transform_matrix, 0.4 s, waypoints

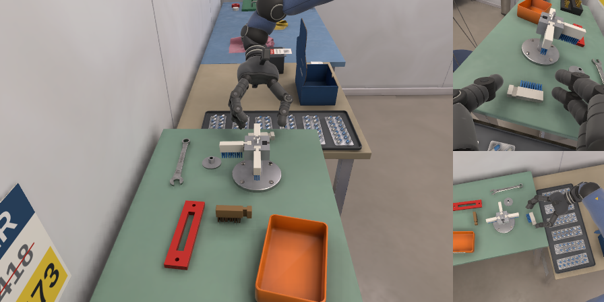R 496 -688 934, 23 82 -53, 97 -19 14, 78, tips 0 -51 177, 15 50 178, -15 49 178. Base. Camera 767 -34 1360, -21 -78 -59, -96 29 -5
matrix: -0.011 0.972 0.233 0.496 0.546 -0.189 0.816 -0.688 0.838 0.136 -0.529 0.934; gripper: 0.078; thumb: 0.000 -0.051 0.177; index: 0.015 0.050 0.178; middle: -0.015 0.049 0.178
base: 0.000 0.000 0.000

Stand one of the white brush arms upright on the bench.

matrix: -0.016 0.974 0.225 0.499 0.546 -0.181 0.818 -0.683 0.838 0.136 -0.529 0.898; gripper: 0.077; thumb: 0.000 -0.050 0.177
